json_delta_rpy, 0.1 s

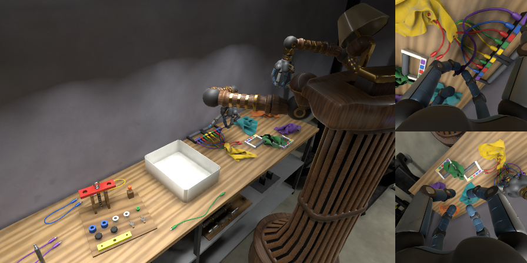R 547 47 486, 0 0 -100, 81 58 0, 44, tips 0 -32 178, 31 0 179, 0 31 178, -32 0 179. L 648 354 142, 0 0 -100, -15 99 0, 163, tips 0 148 155, 15 0 178, 0 -34 132, -14 0 178. Base. Camera -899 1093 1170, 80 -26 -54, -28 -96 5

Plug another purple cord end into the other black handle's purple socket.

{"left": {"position": {"x": 12.9, "y": -2.9, "z": -5.6}, "rotation": {"roll": -0.2, "pitch": 0.1, "yaw": 3.9}}}
